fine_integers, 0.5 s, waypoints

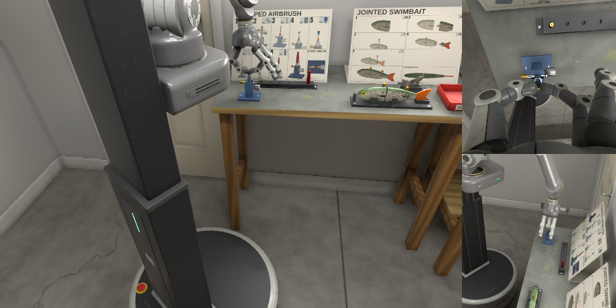R 512 209 929, 1 -3 -100, 48 -87 4, 4, tips 0 -15 157, 30 110 169, 0 12 159, -30 110 167. Base. Camera -343 -645 1471, 51 60 -62, 73 -68 -7
51185,20872,92924,30079,7768,75,351,0,-1525,15719,3034,10965,16859,0,1157,15926,-3034,11031,16731,0,0,0

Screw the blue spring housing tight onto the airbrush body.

50988,20893,92793,29954,-8101,-203,0,0,-1344,15614,3034,10888,16925,0,782,15795,-3034,11107,16683,19,2,4
